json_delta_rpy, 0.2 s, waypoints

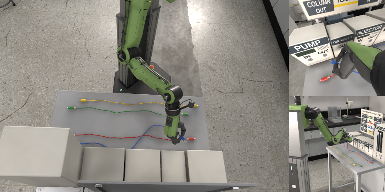R 571 -370 74, 55 26 -79, 23 -96 -16, 2, tips 19 33 109, 19 54 108, 7 45 62, -10 42 56. Base. Camera 601 -743 1008, -28 37 -88, 69 72 9

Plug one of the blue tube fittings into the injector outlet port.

{"arm": {"position": {"x": -26.8, "y": -30.5, "z": 3.9}, "rotation": {"roll": 1.8, "pitch": 1.0, "yaw": -9.0}, "grip": 0.00, "thumb": {"thumb_x": 2.5, "thumb_y": 28.9, "thumb_z": -24.5}, "index": {"index_x": 5.3, "index_y": -22.2, "index_z": -16.4}, "middle": {"middle_x": 0.0, "middle_y": 0.0, "middle_z": -0.1}, "ring": {"ring_x": 0.0, "ring_y": 1.0, "ring_z": 0.0}}}
